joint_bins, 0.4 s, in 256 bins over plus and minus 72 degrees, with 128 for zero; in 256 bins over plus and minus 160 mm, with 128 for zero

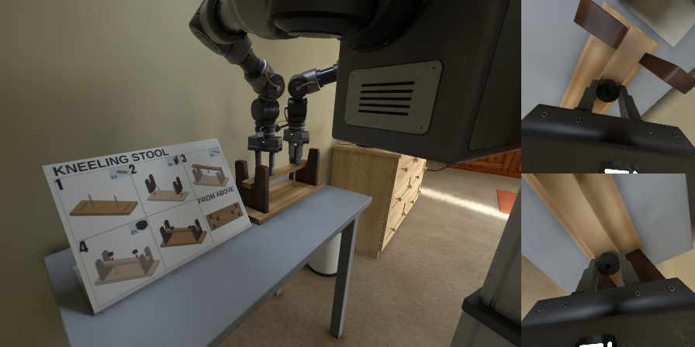R joints 89 1 -112 55 -71 11 51, 622 -91 141, 0 0 -100, 100 9 0, 36. L joints 99 4 -127 84 -55 12 -58, 548 84 140, 0 0 -100, 77 64 0, 36. Torso joints 784. Base. Camera -156 438 393, 86 -41 -32, -43 -90 0

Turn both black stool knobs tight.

128 128 127 128 128 129 218 0 128 127 127 128 129 128 38 63 128 128 128 128
